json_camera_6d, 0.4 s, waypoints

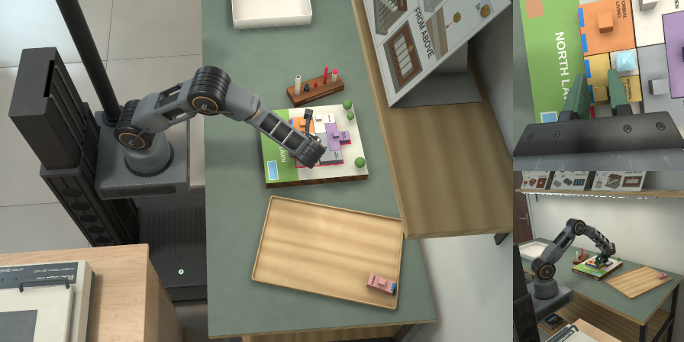R 139 -87 1691, -5 -18 98, 99 -10 3, 26. Base. Camera 1485, -2 -51 -86
{"arm": {"position": [0.139, -0.087, 1.691], "rotation": [-0.094, -0.978, -0.188, 0.994, -0.101, 0.029], "gripper": 0.026}, "base": [0.000, 0.000, 0.000]}

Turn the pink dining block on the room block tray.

{"arm": {"position": [0.142, -0.094, 1.664], "rotation": [-0.095, -0.978, -0.188, 0.994, -0.102, 0.028], "gripper": 0.026}, "base": [0.000, 0.000, 0.000]}
